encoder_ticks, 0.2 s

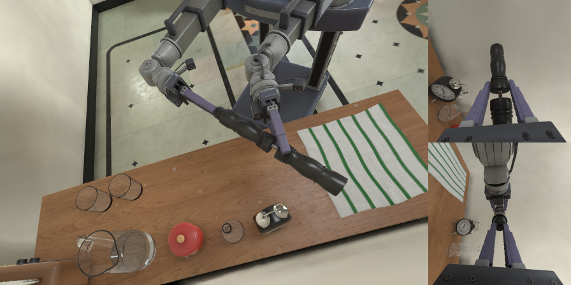R joints -2 107 107 90 -80 10, 700 84 279, 15 99 -1, 17 -2 99, 14. L joints -5 42 54 -89 -46 -2, 726 280 278, 76 65 -1, 2 -1 100, 40. Torso joints 591. Camera 909 320 723, -27 -37 -89, -52 83 -20
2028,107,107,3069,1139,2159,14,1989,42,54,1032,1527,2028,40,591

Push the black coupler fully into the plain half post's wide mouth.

2036,107,107,3069,1129,2164,14,1979,40,52,1025,1534,2034,30,591
